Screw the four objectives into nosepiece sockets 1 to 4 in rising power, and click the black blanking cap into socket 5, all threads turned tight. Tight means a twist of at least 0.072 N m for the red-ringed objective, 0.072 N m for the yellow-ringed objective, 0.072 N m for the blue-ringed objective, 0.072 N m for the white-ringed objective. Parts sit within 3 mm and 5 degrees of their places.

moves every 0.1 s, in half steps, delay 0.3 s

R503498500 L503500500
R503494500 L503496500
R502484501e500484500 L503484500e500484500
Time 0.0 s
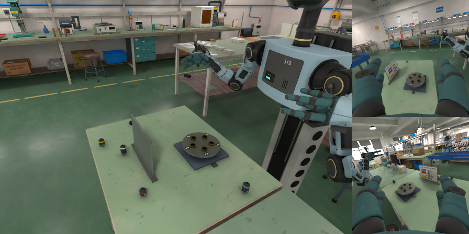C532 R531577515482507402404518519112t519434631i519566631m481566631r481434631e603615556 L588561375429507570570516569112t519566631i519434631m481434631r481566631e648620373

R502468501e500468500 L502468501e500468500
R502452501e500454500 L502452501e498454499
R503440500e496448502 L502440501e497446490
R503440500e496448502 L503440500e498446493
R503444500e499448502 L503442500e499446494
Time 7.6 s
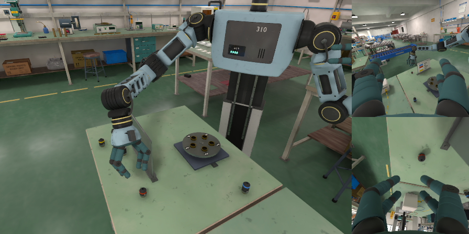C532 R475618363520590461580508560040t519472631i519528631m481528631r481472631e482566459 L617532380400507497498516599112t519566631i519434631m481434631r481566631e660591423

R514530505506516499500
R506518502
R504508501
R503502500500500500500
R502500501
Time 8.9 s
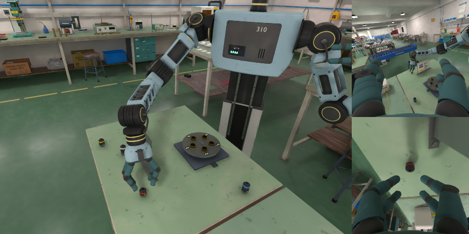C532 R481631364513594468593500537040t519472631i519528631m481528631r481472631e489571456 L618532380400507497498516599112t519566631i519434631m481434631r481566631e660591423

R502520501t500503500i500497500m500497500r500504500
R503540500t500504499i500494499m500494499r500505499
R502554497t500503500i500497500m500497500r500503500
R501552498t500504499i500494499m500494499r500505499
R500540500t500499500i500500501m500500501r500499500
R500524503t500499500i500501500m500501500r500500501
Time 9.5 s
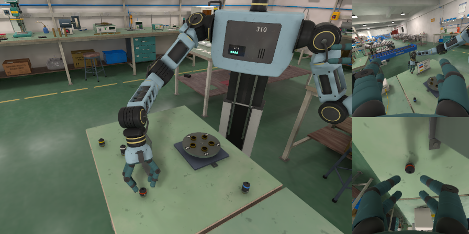C532 R481633364513594468593500538036t519474631i519526631m481526631r481474631e490571456 L618532380400507497498516599112t519566631i519434631m481434631r481566631e660591423

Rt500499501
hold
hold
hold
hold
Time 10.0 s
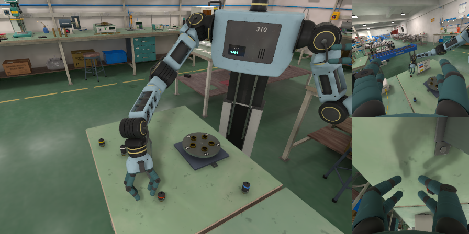C532 R481642363513594468593500537033t519475631i519524631m481524631r481476631e493571453 L618532380400507497498516599112t519566631i519434631m481434631r481566631e660591423

R501484496499500502500t500496500i500504500m500504500r500496500
R503468487495502504500
R505452464488504509500i500503500m500503500
R511446440482508514500
R525446416475522519500
R540452412474542520500
R555464452478570509500e523508490
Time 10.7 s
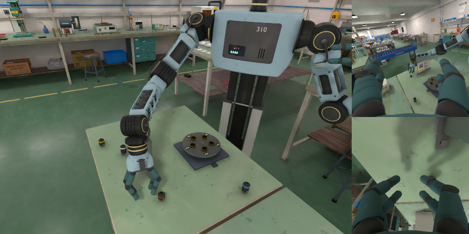C532 R481639362511593466593502537039t519472631i519527631m481527631r481473631e492571453 L618532380400507497498516599112t519566631i519434631m481434631r481566631e660591423

R564478506485588493500e497516518
R554496554489584481500e469520544
R536508578493570477500e460516552
R518516575496548479500e467516550
R510518559498532483500e478514541
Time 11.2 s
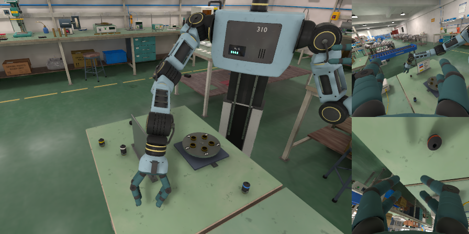C532 R489628347486587453599515499040t519471631i519528631m481528631r481472631e496571450 L618532380400507497498516599112t519566631i519434631m481434631r481566631e660591423

R506518538499516489500
R505514519500508493500
hold
R502504504
hold
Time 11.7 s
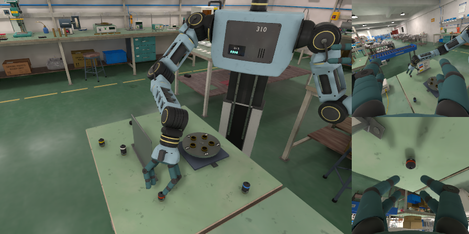C532 R495631361481587455593501462040t519471631i519528631m481528631r481472631e490574460 L617532380400507497498516599112t519566631i519434631m481434631r481566631e660591423

hold
hold
R497514498t500501500r500501500
R495530494497500500500t500505499i500494499m500494499r500506499
R495544494t500504500i500497500m500497500r500504500
R497544498t500505499i500494499m500494499r500507499
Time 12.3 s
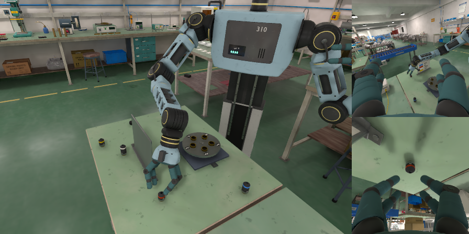C532 R495632361481588456592500461040t519471631i519528631m481528631r481472631e490575460 L618532380400507497498516599112t519566631i519434631m481434631r481566631e660591423

R499534502t500501500i500500501m500500501r500501500
R498520503r500499500
R500508503
hold
hold
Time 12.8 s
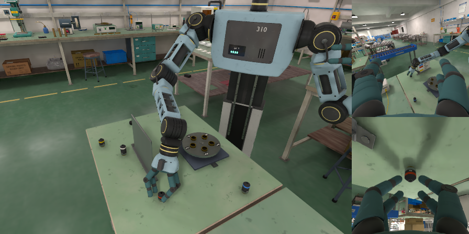C532 R494640360481588455592500461031t519477631i519523630m481523630r481477631e493576459 L618532380400507497498516599112t519566631i519434631m481434631r481566631e660591423

R499498502
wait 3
Rt500510500i500489499m500489499r500510500
Rt500503499i500494498m500494498r500505499
Rt500503500i500495500m500495500r500504500
Ri500500501m500495500r500505500
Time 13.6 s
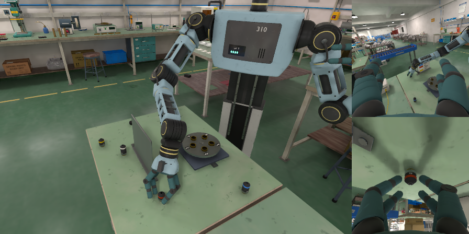C532 R494641360481587455592500461033t519476631i519525631m481525631r481476631e493577459 L618532380400507497498516599112t519566631i519434631m481434631r481566631e660591423

Rt500499501i500501501m500497501r500504501
Rt500499500i500501500m500496500
Rt500503499i500494498m500496499r500503499
Rt500508497i500487496m500491496r500509496
Rt500505500i500495500m500499500r500501500
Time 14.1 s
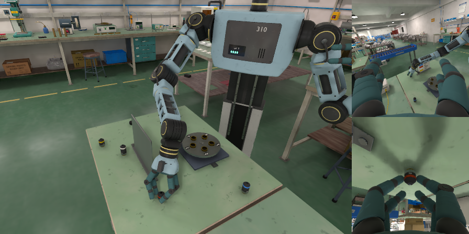C532 R494641360481587455592500461024t519480631i519520632m481517631r481483631e493577459 L618532380400507497498516599112t519566631i519434631m481434631r481566631e660591423

Rt500502499i500497499m500498499r500503499
Rt500505498i500491497m500494498r500506498
Rt500509497i500484494m500488495r500513495
Rt500510497i500484494m500488495r500512495
Rt500510497i500484494r500509496
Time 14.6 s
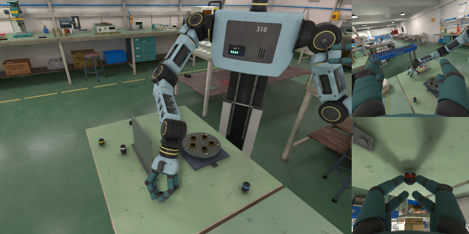C532 R494641360481587455592500461020t519482631i519518631m481512630r481488630e493577459 L618532380400507497498516599112t519566631i519434631m481434631r481566631e660591423

hold
hold
R500488500
R503480502500498500500
R519470512501492498500
R539468525501482498500
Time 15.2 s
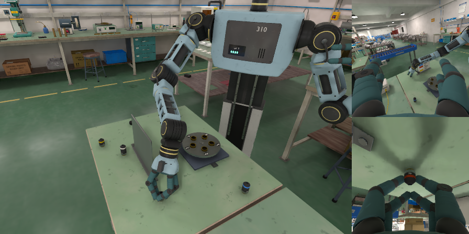C532 R494641360481587455592500461018t519482630i519517631m481506628r481494628e493577459 L618532380400507497498516599112t519566631i519434631m481434631r481566631e660591423

R562466540503468500500
R577468554503454500500
R586470569503444500500
R588472583503436500500
R586470592501432498500
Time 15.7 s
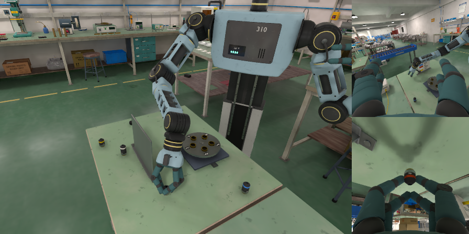C532 R500636363486588454595500470018t519482630i519517631m481506628r481494628e490577462 L618532380400507497498516599112t519566631i519434631m481434631r481566631e660591423

R581472601501430498500e454480556
R576472604501430498500
R574472607501430498500
R571472611501432498500
R570474612501434498500
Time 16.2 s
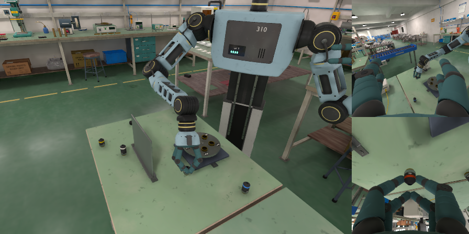C532 R519629380507588453599500516018t519482630i519517631m481506628r481494628e481575475 L618532380400507497498516599112t519566631i519434631m481434631r481566631e660591423

R572476613500438497500
R571480611500440497500
R567486603500448497500e484482528
R560494589501456498500
R547504567501468498500
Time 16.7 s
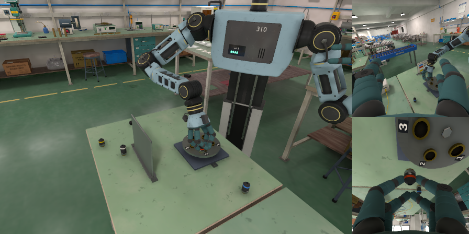C532 R536623404529588463578500562018t519482630i519517631m481506628r481494628e474570486 L618532380400507497498516599112t519566631i519434631m481434631r481566631e660591423

R533514546501480498500
R518516526501490498500
R507514513
hold
hold
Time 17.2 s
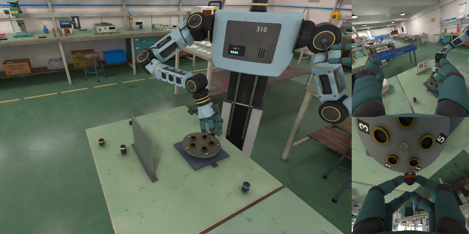C532 R547622421539588472557500582018t519482630i519517631m481506628r481494628e472568491 L618532380400507497498516599112t519566631i519434631m481434631r481566631e660591422

hold
hold
hold
R499500502
hold
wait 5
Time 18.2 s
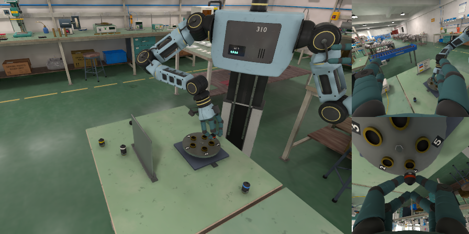C532 R549624423541588474555499584018t519482630i519517631m481506628r481494628e472569491 L618532380400507497498516599112t519566631i519434631m481434631r481566631e660591422

R499512502498500499500
R498524503
R498526503
R499520504
R500512503
R500508503
R499504502500508500500
R500500500498516499500
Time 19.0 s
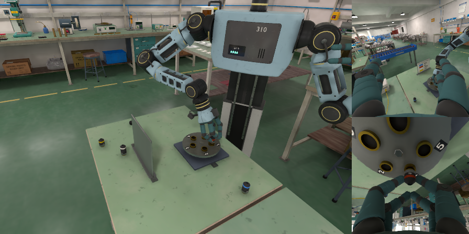C532 R549628423541587474555499584018t519482630i519517631m481506628r481494628e473570492 L617532380400507497498516599112t519566631i519434631m481434631r481566631e660591422

R500500500498528499500
R498500499500538500500
R498500499500540500500
R498500499500538500500
R498500499499528502500
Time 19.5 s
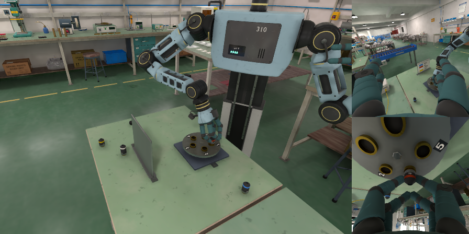C532 R548629423539587470562500579018t519482630i519517631m481506628r481494628e474571494 L617532380400507497498516599112t519566631i519434631m481434631r481566631e660591422

R499500502499518502500i500483493
hold
hold
hold
R500500500500498500500t500507498i500487495m500494497r500506497
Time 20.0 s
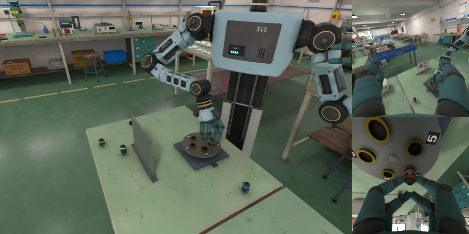C532 R548629423530587461579500561018t519482630i519517631m481506628r481494628e477574497 L618532380400507497498516599112t519566631i519434631m481434631r481566631e660591422

R500500500502494501500t500502499i500496498m500498499r500502499
R502500501503482502500t500499500i500501500m500501500r500499500
R503500502508464506500t500497500i500503500m500503500r500497500e490486464
R506498505510438513500t500495500i500505500m500505500r500495500
R509496505514416518500t500491500i500508500m500513502r500486502
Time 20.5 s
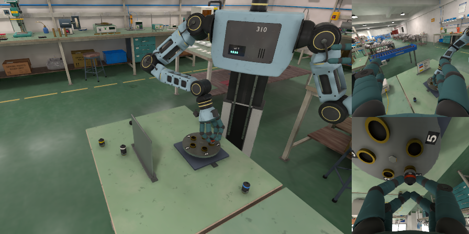C532 R548629423530588462579500562020t519482630i519518631m481507628r481494628e477574497 L618532380400507497498516599112t519566631i519434631m481434631r481566631e660591422

R510496507512396524500t500495500i500506500m500514502r500486502
R509496512510386526500t500498500i500503500m500512502r500488502
R506498515505378526500m500508501r500492501
R505500516500376526500m500505501
R499502517496376525500r500497501
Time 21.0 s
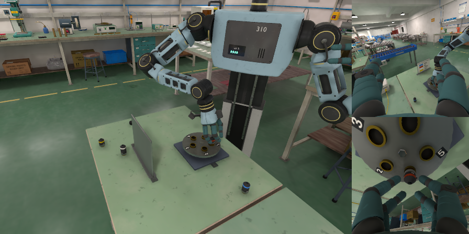C532 R549629424533593484542501591034t519474631i519524631m481517629r481483629e475572485 L617532380400507497498516599112t519566631i519434631m481434631r481566631e660591423

R495502519493376520500
R491500518491374515500
R489500517490374510500
R486500512490374507500
R483502509491374505500
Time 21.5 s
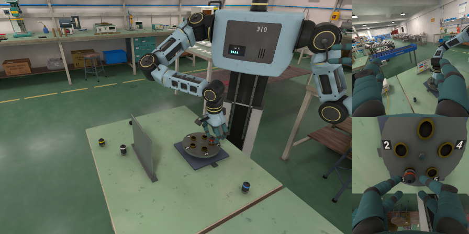C532 R549630428514599510443500582035t519475631i519525631m481525631r481475631e479568467 L618532380400507497498516599112t519566631i519434631m481434631r481566631e660591423

R481500505493372502500
R482500504496372499500
R483500499498372499500
R482500497500374500500
R483498492500374500500
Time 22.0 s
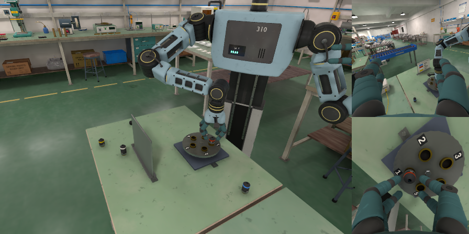C532 R545630430499600509400500498035t519475631i519525631m481525631r481475631e479562460 L618532380400507497498516599112t519566631i519434631m481434631r481566631e660591423

R486498489500374500500
R488498486500372500500
R492500484500372500500
R495500484500372500500
R499500484500376500500
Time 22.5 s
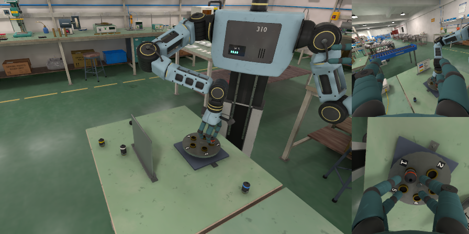C532 R542630428493600505438500422035t519475631i519525631m481525631r481475631e478554455 L618532380400507497498516599112t519566631i519434631m481434631r481566631e660591423

R501498486500390500500
R504498488500410500500
R503498492500438500500
R502500497500462500500
hold
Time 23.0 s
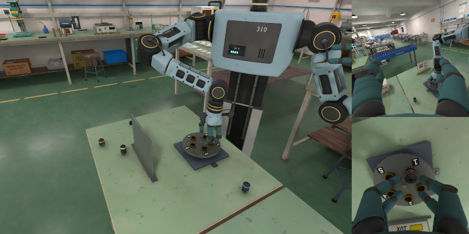C532 R541630424492600497535500406035t519475631i519525631m481525631r481475631e479546450 L618532380400507497498516599112t519566631i519434631m481434631r481566631e660591423

hold
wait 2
R500502503t500511500i500489500m500489500r500511500
R502504504500502500500
R502504504500508500500t500503501i500498500m500498500r500502500
R499502504500518500500t500501499i500494498m500495498r500506498
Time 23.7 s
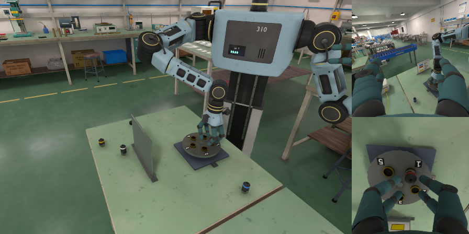C532 R542630423493600495555500417035t519475631i519525631m481525631r481475631e480544448 L618532380400507497498516599112t519566631i519434631m481434631r481566631e660591423

R497500508498540499500t500505497i500488495m500491496r500510495
R496500512498564499500t500509496i500483493m500485494r500516493
R497500518500594500500i500485495m500489496r500512495
R497498520500616500500t500509497i500484494m500492497r500508497
R501498521500630500500m500496499r500504499
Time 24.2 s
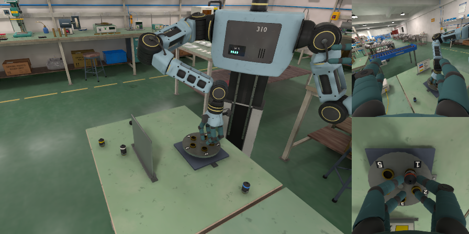C532 R542631423492600496546500411020t519482630i519518631m481515629r481485630e480545449 L618532380400507497498516599112t519566631i519434631m481434631r481566631e660591423

R506498522500634500500
R509498522500636500500
R513500520500636500500
R515500517500636500500
R517498513500634500500
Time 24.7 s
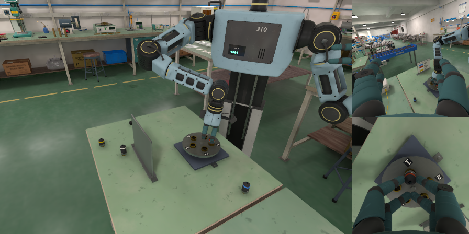C532 R542631427492600503462500407019t519482630i519517630m481507627r481494627e479552453 L618532380400507497498516599112t519566631i519434631m481434631r481566631e660591423

R521498509500634500500
R522498504500634500500
R520498500500636500500
R520500497498636499500
R518500493497636500500
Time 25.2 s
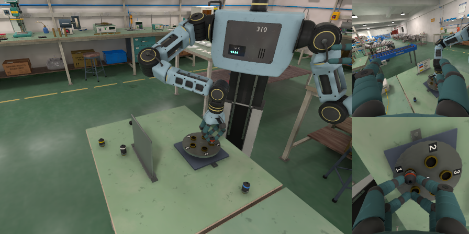C532 R545631430498600509401500485019t519483630i519517630m481507627r481494627e479561459 L618532380400507497498516599112t519566631i519434631m481434631r481566631e660591423

R516498489500636500500
R513498487500636500500e511530521
R509498485500636500500
R505498484497636500500
R501498483497636500500
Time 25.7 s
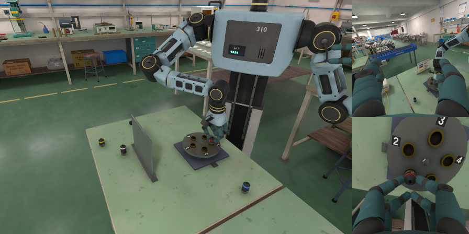C532 R549631428506600506438499578018t519482630i519517630m481507627r481494627e481569465 L618532380400507497498516599112t519566631i519434631m481434631r481566631e660591423

R496498482498636499500
R492498484500634500500
R488498486500634500500
R486500489499636502500
R483498492499636502500
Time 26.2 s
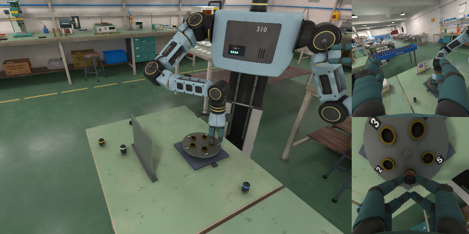C532 R550631424508600497537500593018t519482630i519517630m481507627r481494627e484576470 L618532380400507497498516599112t519566631i519434631m481434631r481566631e660591423

R482498497499628502500
R487498497500590500500
hold
hold
R499498502499502502500
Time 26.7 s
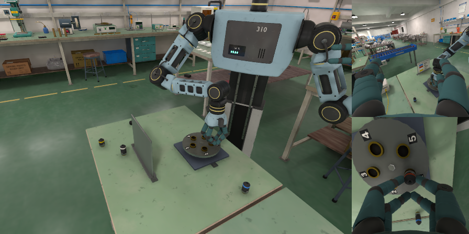C532 R547631421502600492599500517018t519482630i519517630m481507627r481494627e490584477 L618532380400507497498516599112t519566631i519434631m481434631r481566631e660591423

hold
hold
R500498503500498500500t500507498i500488496m500497499r500503499
R502498501500492500500t500502500i500496499m500499500r500501500
R504496501500470500500t500499500i500501500m500501500r500499500
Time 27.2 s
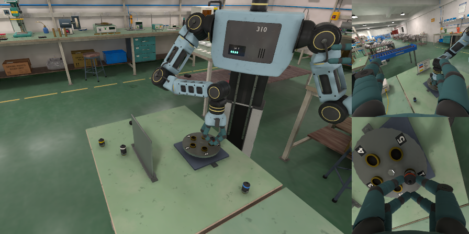C532 R546631421500600492600500497018t519482630i519517630m481507627r481494627e492585478 L618532380400507497498516599112t519566631i519434631m481434631r481566631e660591423

R508496503500444500500t500497500i500503500m500503500r500497500
R514494505500410500500i500503500m500503500r500497500
R515494509500384500500
R516494512501368498500m500505501r500495501
R515494517501364498500i500501500m500508502r500491502
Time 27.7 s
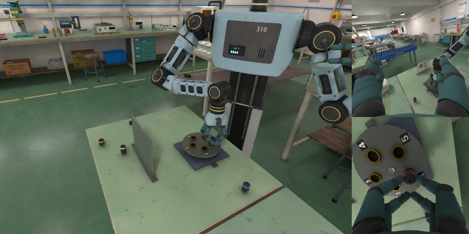C532 R547630421501600492599500512022t519480630i519519631m481508627r481493627e490584477 L618532380400507497498516599112t519566631i519434631m481434631r481566631e660591423

R511496519501362498500i500501500m500509503r500490503
R507498520500362500500t500500501i500501500m500508503r500491503
R503498522500362500500t500499501i500501500
R499498524500364500500m500504501r500496501
R494498524501364498500
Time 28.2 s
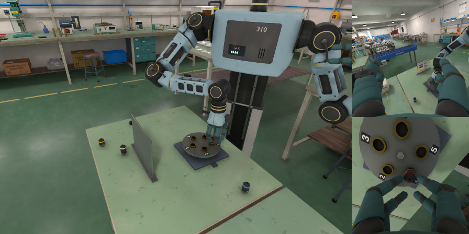C532 R550629423507600496546500589026t519479630i519521631m481516629r481485629e485577471 L618532380400507497498516599112t519566631i519434631m481434631r481566631e660591423

R491500521501364498500
R487500517500362500500
R483500515500362500500
R481498511500362500500
R480498507500362500500
